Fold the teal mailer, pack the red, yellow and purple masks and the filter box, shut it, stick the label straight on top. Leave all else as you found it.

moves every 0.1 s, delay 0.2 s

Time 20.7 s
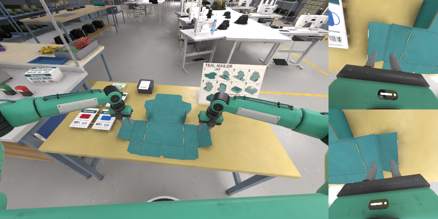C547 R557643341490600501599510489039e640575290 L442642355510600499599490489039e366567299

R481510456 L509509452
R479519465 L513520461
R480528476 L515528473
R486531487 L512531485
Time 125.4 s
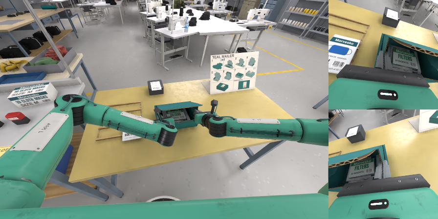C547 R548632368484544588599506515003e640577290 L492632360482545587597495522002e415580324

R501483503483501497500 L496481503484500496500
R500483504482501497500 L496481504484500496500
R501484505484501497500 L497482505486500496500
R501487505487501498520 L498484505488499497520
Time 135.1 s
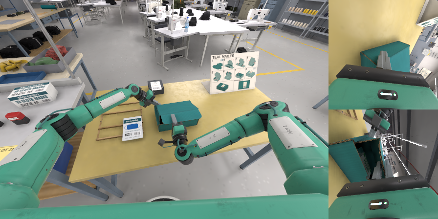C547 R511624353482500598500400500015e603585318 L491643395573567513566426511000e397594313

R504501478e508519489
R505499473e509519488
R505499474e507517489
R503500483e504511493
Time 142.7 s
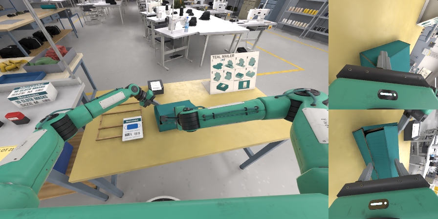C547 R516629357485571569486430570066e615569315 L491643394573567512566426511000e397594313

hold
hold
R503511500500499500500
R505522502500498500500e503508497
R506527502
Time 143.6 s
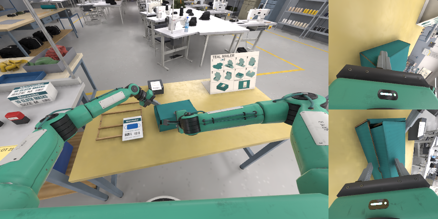C547 R518639357484571569484429569067e616573314 L491642395573567512566426511000e397594313

R500503498 L457473491500496500500e464483485
R500492496 L460471486
R501482495 L467473484
R501476493 L481482489
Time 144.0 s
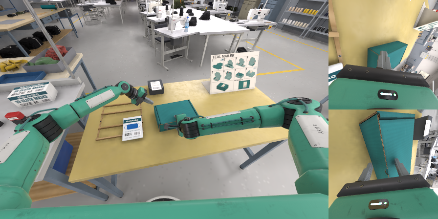C547 R519645357483571569484429569066e616576313 L477635393572567517565426515000e384589308

R502475493 L493492495
R501483496
hold
hold
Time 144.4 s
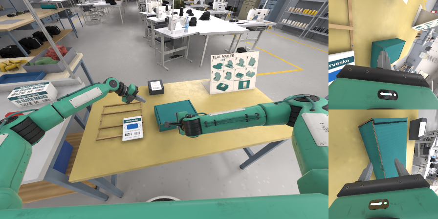C547 R519636355483571569484429569066e618572313 L468628389572567517565426515000e376586303

hold
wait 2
L501499499
L502499499
hold
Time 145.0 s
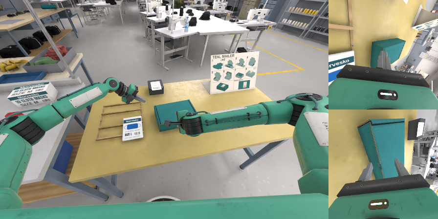C547 R519635355483571569484429569066e618572313 L468628389572567517565426515000e376586303

hold
hold
R502495502499500499496e500491502 L495500506510505508510
R504490505497500499493 L490501513519510517508
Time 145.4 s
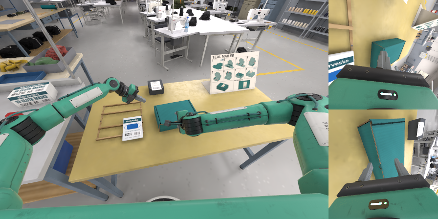C547 R519635355483571569484429569066e618572313 L468628389572567517565426515000e376586303

R505487508495500499500 L487501517523512521500
R506487508494499499496 L487501517523512521500
R506485508494499499500 L487501517523512521503e503485507
R507484510494500499495 L487499518523512521505e503486506
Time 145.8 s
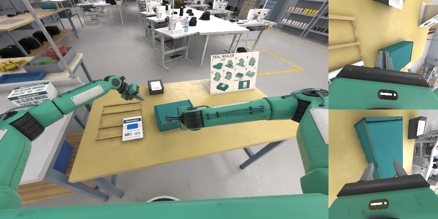C547 R521631357484575565483433573055e619567313 L464628395559576526580442488006e377582305

R507483511493500499500 L487499517523512521500e502490504
R508483511492500499494 L487499517523512520500e502491504
R508483512491500499500 L487499518523512520500
R509484513491499499494 L488498518523512521505
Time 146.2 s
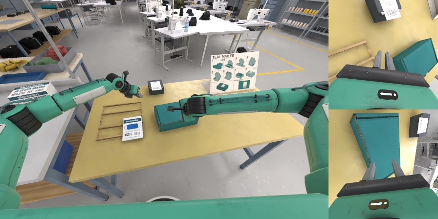C547 R523626361485580558482440578050e620560312 L459629402543580541588472461011e377576307

R510486514490499499500 L488497518523512521500
R511488516489499498492 L488497518523512521503
R511491517489500498500 L488497518523512520500
R511493517489500498493 L489497517523512520500
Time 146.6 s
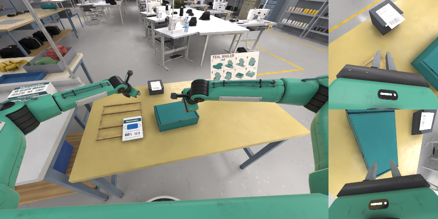C547 R528619368486588545480453586031e621554311 L453628411528572563579520442019e377574308

R511496517488499498500 L489496517524512521500
R511499518488499498493 L492495517524512521505
R512501518488500498500 L500498516523512521500
R511503517489500499494 L510501514523512520503
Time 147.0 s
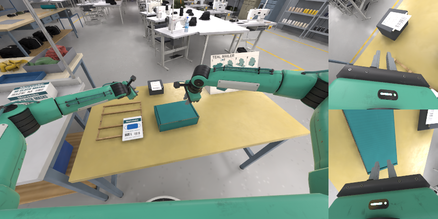C547 R532617375488595529478469593016e620551313 L449627418522555580556560443024e376576307

R511503515489499499500e486500509 L527506512524512520500
R511503514490499499497e486502509 L541511510524512520500
R509502514491500498500e483502510 L552514507521511518500
R509503512491500498495 L554514505519509516503e543538508
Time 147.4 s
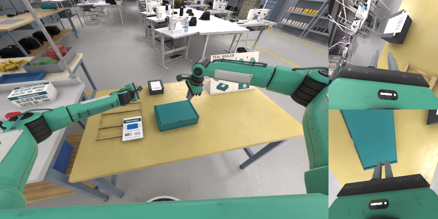C547 R537618382489598514477484596010e615551316 L454628424524536590528586458027e381586307

R508502511492499498500 L548513503516508513500e541532506
R507501510494500499500 L537509502513506510500
R504501505497500500500 L520504500507503506500
R501500501499500500500
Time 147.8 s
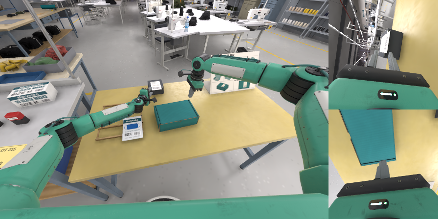C547 R541620388491600500476498597000e609552319 L477636426532517593499598483030e397601309

L500498499
R499498498
L500499501500500500497
L504501511
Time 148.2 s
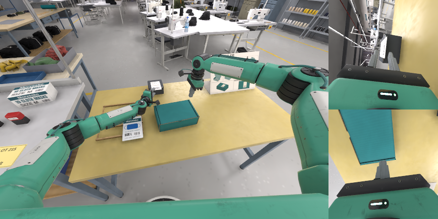C547 R542620389491600498476500597000e607552320 L480637427533514593495599487030e401604309

L507504521500500500493
L508505523
L506503518
L503500509
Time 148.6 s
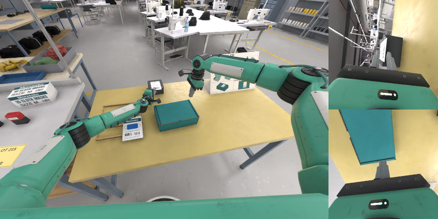C547 R542620389491600498476500597000e607552320 L482638433533514593495599487020e407605311

hold
hold
R499499499 L499498498501500500480
hold
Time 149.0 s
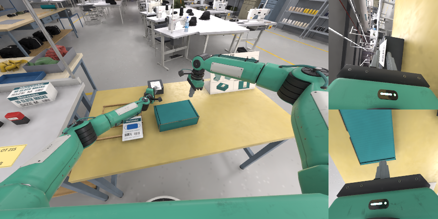C547 R542620389491600498476500597000e607552320 L484639436533514593495599487020e413606312

hold
L500499499
L500498499
L500492499
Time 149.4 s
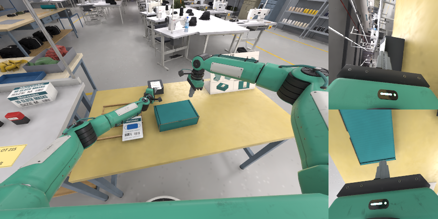C547 R542620389491600498476500597000e607552320 L483639436533513594496599487000e413606312

L500483499
L499475496
L497469493e484475508
L495465489
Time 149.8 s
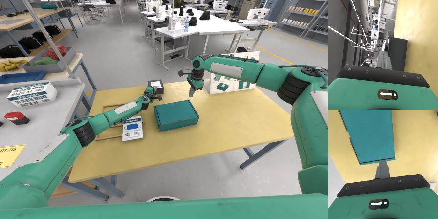C547 R541620389491600498476500597000e607552320 L484634436533513594496599487000e411604312

L495466486
L497478489
hold
L500498499
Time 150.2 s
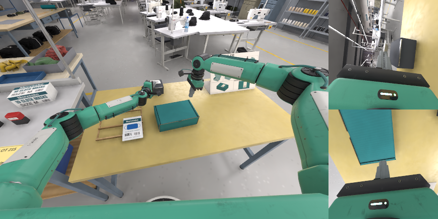C547 R542620389491600498476500597000e607552320 L482621432533513594495599487000e402594315

hold
L502497497
L511492484
L522487471500499500500
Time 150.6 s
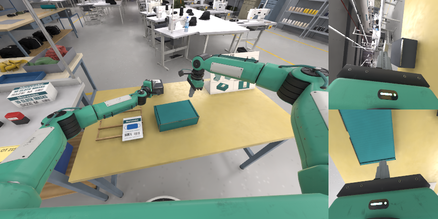C547 R541620389491600498476500597000e607552320 L482621432533513594495599487000e401593315

L530483462e500493503
L533481458500499500500e503493504
L533480457500499500500e505495504
L533483457e509499504
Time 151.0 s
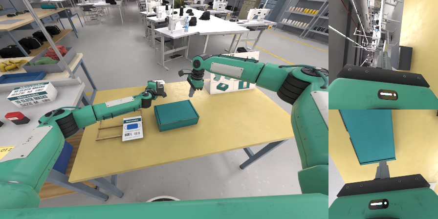C547 R542620389491600498476500597000e607552320 L492615420532513594495599487000e400591315

L531487454500499500500e511504503
L528493452500498499500e512508502
L524502449
R498499499 L520510448500499500500
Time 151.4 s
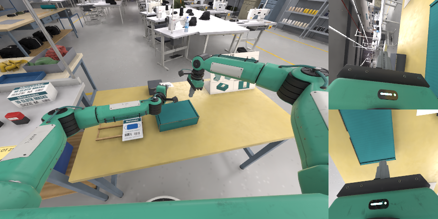C547 R541620389491600498476500597000e607552320 L505610401530514594496599487000e402590316

R490501497 L517514448500499500500e511521494
R481503496 L516516448e513521494
R474505495 L515517451500499500500e514522493
R471506494 L513519455500498500500e515523493
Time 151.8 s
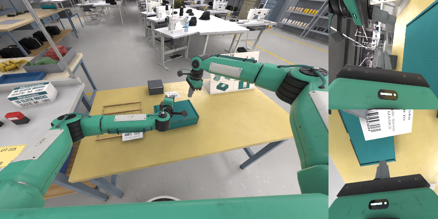C547 R539621389491600498476500597000e606553321 L513614380529514595496599487000e406597315

R472505494 L508520472
R476504495 L504521488
R486502497 L500513498
R494501498 L500505499
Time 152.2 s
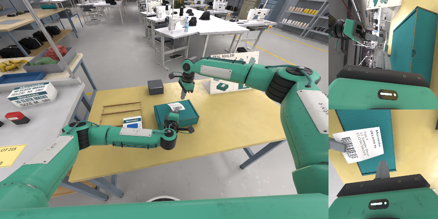C547 R528623387491600498476500597000e600554324 L518622365527514595496599487000e411606312

hold
R500499498500499500500
L499499499
hold
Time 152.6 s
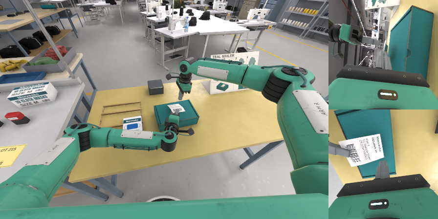C547 R525624387491600498476500597000e598554325 L518625364527514595496599487000e412608311

hold
hold
L499499499
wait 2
L499499500
hold
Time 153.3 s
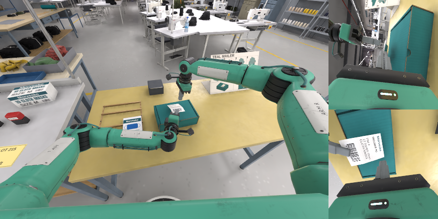C547 R525624387491600498475500597000e598554325 L518625364527514595496599487000e411608311

hold
R485510496 L499509501501500499500
R473521493500501500500 L499517502503500499500
R474529493 L499519502
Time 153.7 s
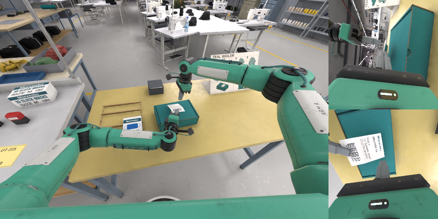C547 R525624387491600498476500597000e598554325 L518625365527514595496599487000e411608311

R486528496 L499514502502501499500e501503498
R495523498
R499517499 L500502499
R500509499e496505501
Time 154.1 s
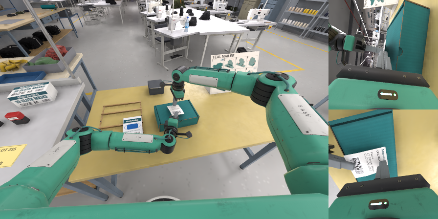C547 R517636385491600498476500597000e591560327 L518633366528510595498599490000e412611309

Re497501501 L500498498500500500514
R500504499 L500496498
L500495498
L500497500
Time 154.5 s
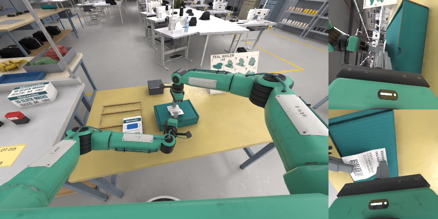C547 R516638385491600498476500597000e590562328 L518633367528511595497599490001e412611309

L500498498
L497498491
L493497481500500500506
L488493470498500501500e487500494
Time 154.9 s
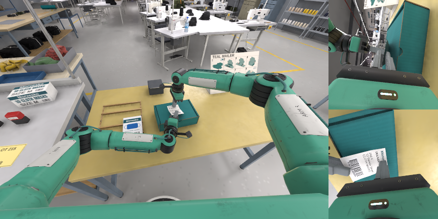C547 R516638385491600498476500597000e590561328 L518631366528510595497599490014e412610310

R500502498 L484489463496500501512e483498494
R501496495 L478485460493500502500e479495494
R502490490 L475483458491500503509e478496493
R505489480 L476481460492500503500e480495494
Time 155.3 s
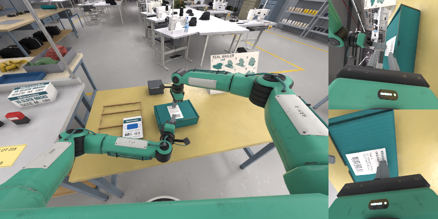C547 R516638385491600498476500597000e590561328 L512629353528515595496599486031e407611307

R507495472 L479484464493500502500e484496495
R506504478 L487490478495500501500
R503508490 L495496492
R501510497
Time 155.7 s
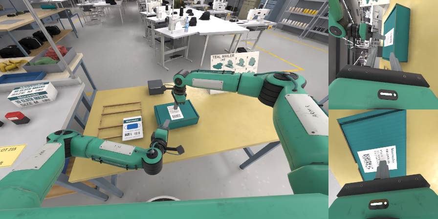C547 R518636377491600498476500597000e597559326 L503622337528526592493596475040e398609305

R500509498
hold
R500503498
R501496495
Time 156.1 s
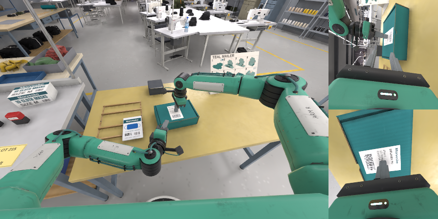C547 R519639376491600498476500597000e598561325 L502622337528527592493596474040e397609305

R502489490 L500499499
R504488481
R506495472
R506503478
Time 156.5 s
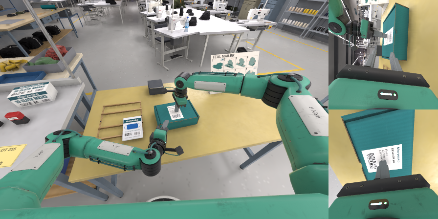C547 R519636373491600498476500597000e599560324 L502622337528528592493596473040e397609304

R503508489
R500511497
R499510499e497503501
R499505499
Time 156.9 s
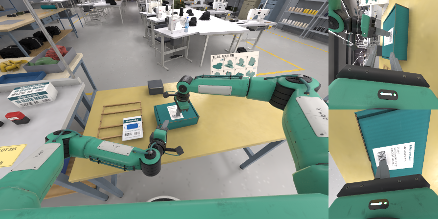C547 R521638366491600498476500597000e604560322 L502622337528527592493596474040e397609305

hold
hold
hold
hold
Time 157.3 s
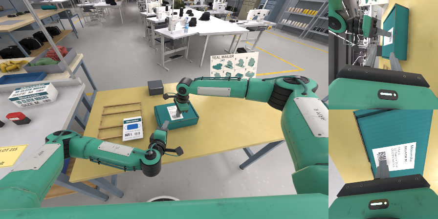C547 R521640366492600498476500597000e604561323 L502623337528527592493596474040e397610305

hold
R500491499500500500511 L500493500500500500506
R502477499500500500529 L500488499500500500512
R510463502 L500485498
R521458503500500500516 L500484498500500500506
